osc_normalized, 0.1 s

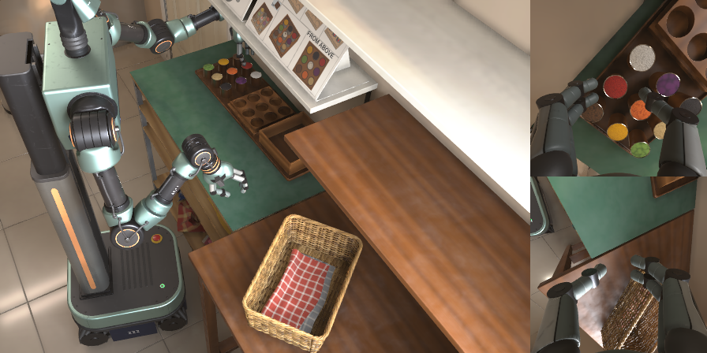R 428 -248 173, 43 7 -90, 90 0 43, 33, tips 0 -26 145, 12 25 147, -12 25 146. L 617 486 96, 19 -12 -97, -50 -86 0, 57, tips 0 38 146, 12 -37 146, -12 -37 146. Base. Camera 247 -1308 1484, 16 63 -76, 97 -22 3

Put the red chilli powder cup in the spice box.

[0.000, 0.000, 0.000, 0.000, 0.000, 0.000, 0.47, 0.000, 0.000, 0.000, 0.000, 0.000, 0.000, 0.000, 0.000, 0.000, 0.001, 0.011, -0.032, 0.000, 0.000, 0.000, 0.09, 0.000, 0.000, 0.000, 0.000, 0.000, 0.000, 0.000, 0.000, 0.000, 0.000, 0.000, 0.000]
